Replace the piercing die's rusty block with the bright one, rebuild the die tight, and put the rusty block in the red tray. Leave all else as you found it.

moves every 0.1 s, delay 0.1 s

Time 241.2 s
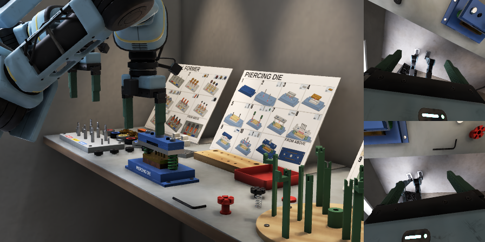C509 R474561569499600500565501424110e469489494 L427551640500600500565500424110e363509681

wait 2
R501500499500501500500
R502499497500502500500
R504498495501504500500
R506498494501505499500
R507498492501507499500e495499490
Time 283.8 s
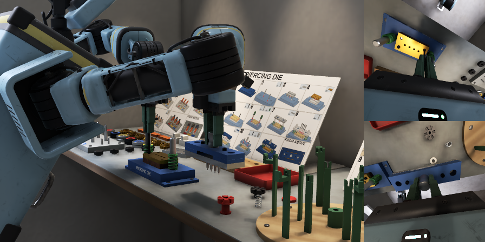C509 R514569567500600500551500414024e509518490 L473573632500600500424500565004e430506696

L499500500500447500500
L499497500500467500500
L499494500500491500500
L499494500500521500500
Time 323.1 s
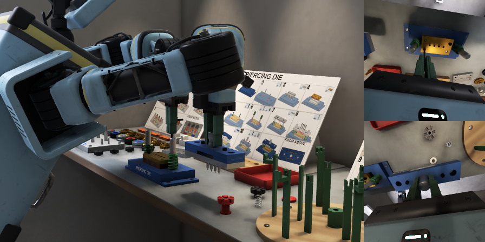C509 R514569567500600500551500414024e509517490 L489571618500600500469500595004e447518683

L499500500500558500500e501506501
L499500500500558500500
L499499500500558500500
L499500500500558500500
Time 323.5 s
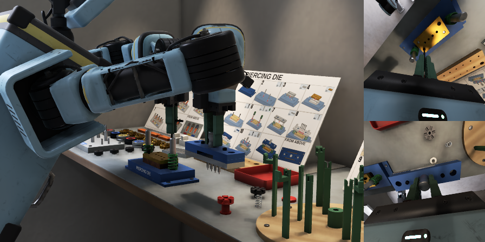C509 R514569567500600500551500414024e509517490 L489572618500600500552500586004e448521684

L499499500500557500500
L499500500500557500500
L499500500500558500500
L499500500500558500500e501505500
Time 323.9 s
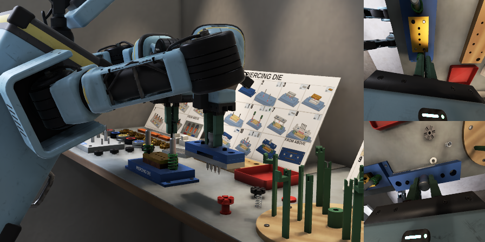C509 R514569567500600500551500414024e509517490 L489572618500600500599500517004e448525684

L499499500500558500500
L499499500500558500500
L499499500500558500500
L499501500500554500500e501503499
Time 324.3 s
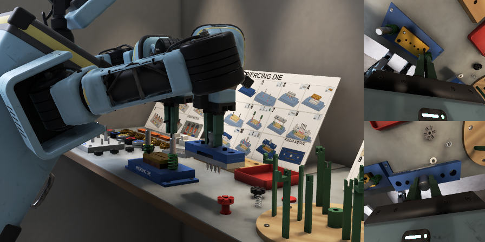C509 R514569567500600500551500414024e509517490 L489571618500600500577500437004e449528684

L499504500500534500500
L499506500
L499505500500502500500
hold
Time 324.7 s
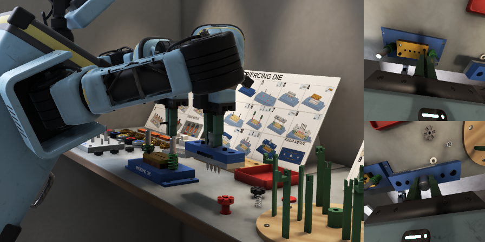C509 R514569567500600500551500414024e509517490 L489573618500600500546500411004e449530684

hold
L499501500500476500500
L499501500500452500500
L499501500500442500500
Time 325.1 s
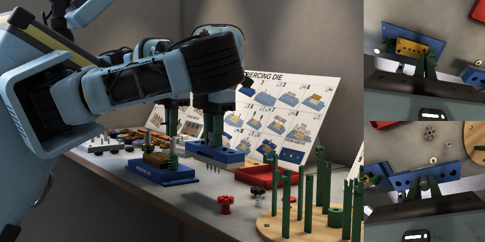C509 R514569567500600500551500414024e509517490 L489573618500600500564500423004e449530684

L499501500500441500500
L499501500500441500500e499493500
L499501500500441500500
L499501500500441500500
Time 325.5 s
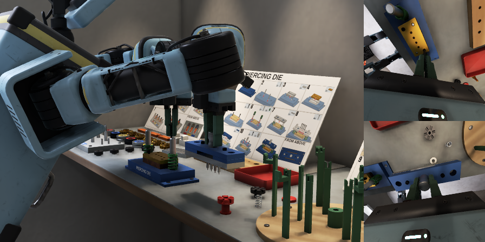C509 R514569567500600500551500414024e509517490 L489573618500600500600500498004e449528684

L499501500500442500500
L500501500500442500500
Re499497500 L500501500500441499500e498492500
L499501500500441499500
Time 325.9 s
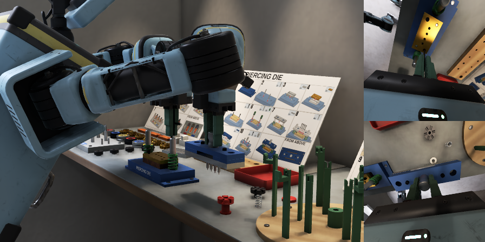C509 R514569567500600500551500414024e509517490 L489573618499600500567501574004e448525684

L499501500500441499500
L500501500500442500500
L500501500500441500500
L500501500500441500500e498489499
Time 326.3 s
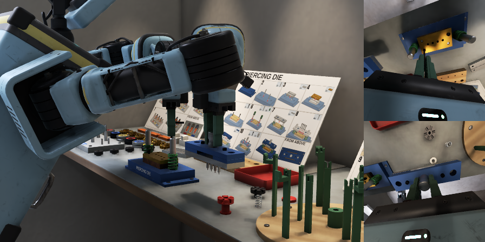C509 R514569567500600500551500414024e509517490 L489573618500600500488500599004e448522684

L500501500500442500500
L500501500500442500500
L499501500500442499500
L499501500500442499500
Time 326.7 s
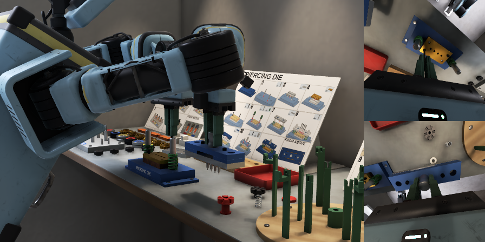C509 R514569567500600500551500414024e509517490 L489573618500600500417500556004e447518683

L500500500500445500500
L500497500500465500500
L499494500500491500500
L499494500500522500500
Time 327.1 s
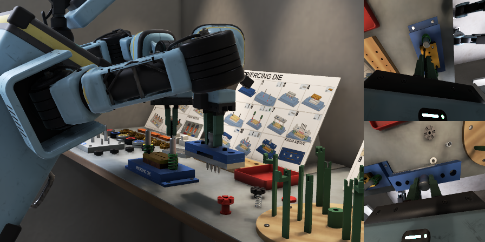C509 R514569567500600500551500414024e509517490 L489573618500600500400500497004e446515683

L499497500500545500500
L500499500500555499500e501506501
L500500500500557499500
L499499500500558500500
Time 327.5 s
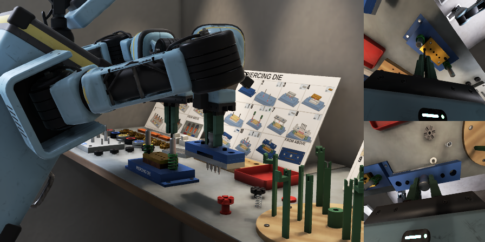C509 R514569567500600500551500414024e509517490 L489571618500600500418500558004e447517683

L499499500500558500500
L499500500500557500500
L499500501500558500500
L499499500500558500500
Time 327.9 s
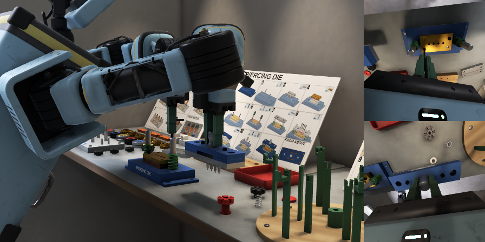C509 R514569567500600500551500414024e509517490 L489571618500600500490500599004e447521683

L499500500500557500500e501505500
L499500500500557499500
L499499500500558499500
L499499500500558500500
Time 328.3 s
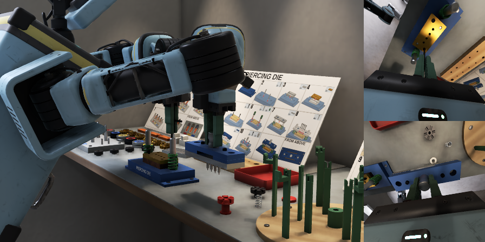C509 R514569567500600500551500414024e509517490 L489571618500600500569500573004e448524684

L499500500500558500500
L499500500500558500500e500504501
L499500500500558500500
L499499500500557500500
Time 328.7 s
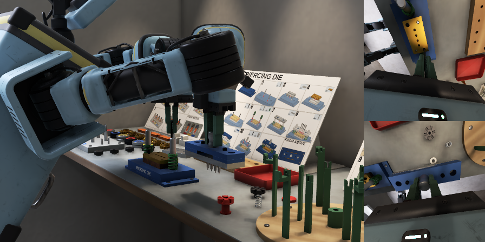C509 R514569567500600500551500414024e509517490 L489571618500600500600500496004e449527684

L499500500500557500500
L499500500500558500500
L499501500501554500500
L499503500500534500500
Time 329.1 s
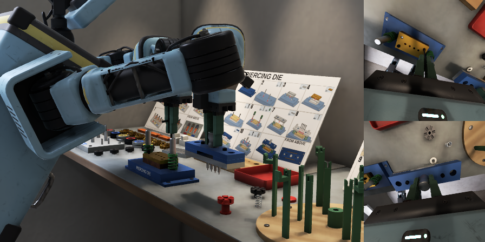C509 R514569567500600500551500414024e509517490 L489572618500600500563500422004e449530683

L499505500500513500500
L499504500
hold
hold
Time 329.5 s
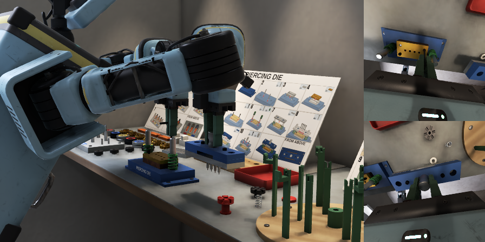C509 R514569567500600500551500414024e509517490 L489573618500600500545500411004e449531683

L499501500500476500500e499496501
L499501500500452500500
L499501500500442500500
L499501500500442500500
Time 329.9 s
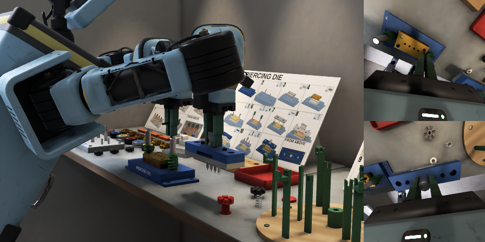C509 R514569567500600500551500414024e509517490 L489573618500600500579500439004e449530683

L499501500500442500500
L499501500500442499500
L499501500500441499500e499493500
L500501500500441500500
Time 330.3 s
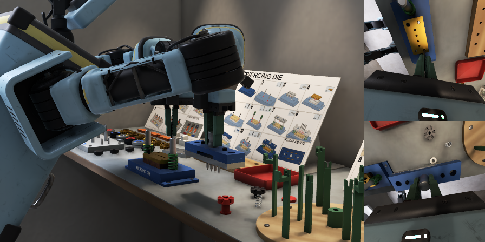C509 R514569567500600500551500414024e509517490 L489573618500600500598500520004e449528683

L500501500500442500500
L500501500500442499500
L499501500500442499500
L500501500500442499500e498491500
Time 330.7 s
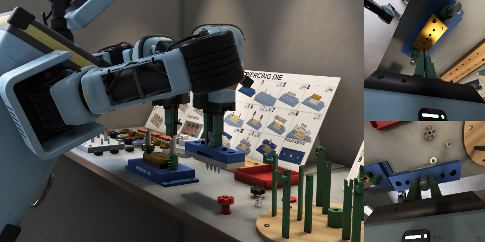C509 R514569567500600500551500414024e509517490 L489573618500600500549500587004e448526683

L500501500500441499500
L500501500500441499500
L500501500500442499500
L500501500500442500500
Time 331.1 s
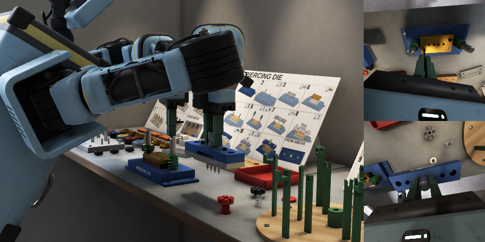C509 R514569567500600500551500414024e509517490 L489573618500600500466500594004e448522684

L500501500500442500500
L500501500500441499500e497491501
L499501501500441499500
L499500501500446500500
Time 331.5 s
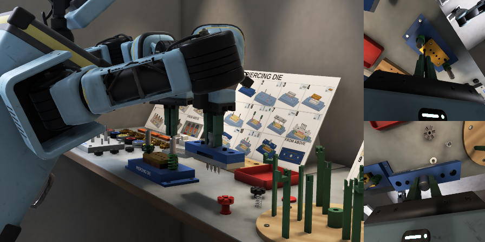C509 R514569567500600500551500414024e509517490 L489573618500600500407500536004e447519683

L499497500500466500500
L499493500500487500500
L499493500
hold
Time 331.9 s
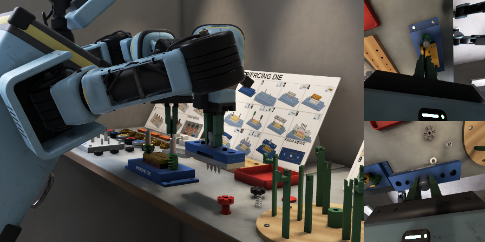C509 R514569567500600500551500414024e509517490 L489571618500600500400500495004e447517683

hold
hold
L501497503
L503494507500499500500
L508492516500495500500
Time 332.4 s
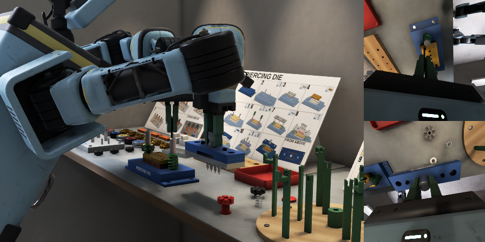C509 R514569567500600500551500414024e509517490 L489570619500600500400500495004e446516683

L514492525500492500500
L520494536500490500500
L525497544500488499500
L527499548500486499500e491502512
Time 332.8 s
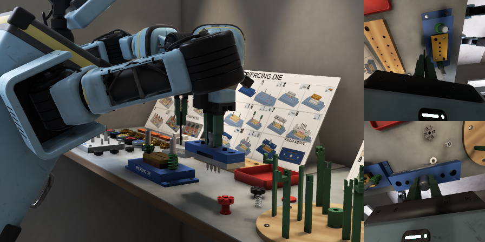C509 R514569567500600500551500414024e509517490 L496568631500600500402500483004e444516687

L527500549500485500500e495501507
L527502548500486500500
L526507547501487500500
L523513541501488499500
